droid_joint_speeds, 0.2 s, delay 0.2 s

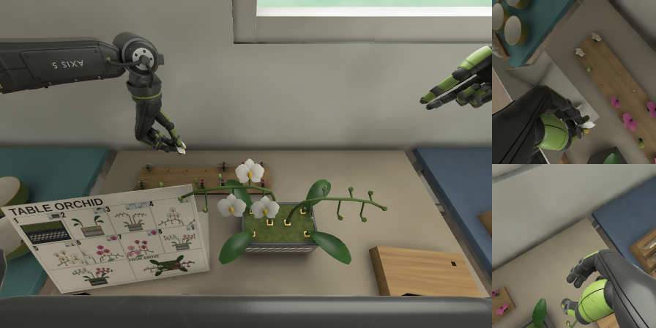R joints 119 75 -93 103 -84 100 -84, 431 -366 435, -2 55 -83, 44 -74 -50, 25, tips 15 27 124, 23 67 125, 6 67 125, -10 40 66, -21 39 60. L joints 110 41 -115 95 -69 88 -40, 450 189 277, -17 -55 -82, 14 -84 53, 0, tips 15 -40 124, 23 -54 125, 6 -55 125, -10 -41 61, -21 -40 55. Torso joints 443. Base. Head 0 54. Camera 96 -1 682, 58 0 -81, 0 -100 0

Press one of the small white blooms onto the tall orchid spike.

[0.00, 0.00, 0.00, 0.00, 0.00, 0.00, 0.00, 0.74, 0.000, 0.000, 0.000, 0.000, 0.000, 0.000, 0.000, 0.000, 0.000, 0.000, 0.000, 0.000, 0.000, 0.000, 0.000, 0.21, -0.09, 0.20, 0.33, -0.02, 0.22, -0.82, 1.00, 0.000, 0.000, 0.000, 0.000, 0.000, 0.000, 0.000, 0.000, 0.000, 0.000, 0.000, 0.000, 0.000, 0.000, 0.000, 0.002, 0.000, 0.000, 0.00, 0.00, 0.00]
